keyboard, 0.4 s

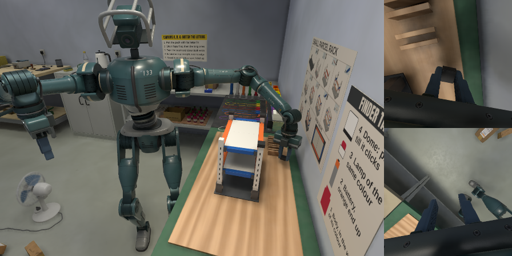R -442 340 543, 0 100 0, -71 0 71, 41. L 426 596 863, 0 100 0, 75 0 -67, 24. Base. Camera 645, -1 45 89, 100 3 0

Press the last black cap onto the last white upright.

L> r2 w1 x24
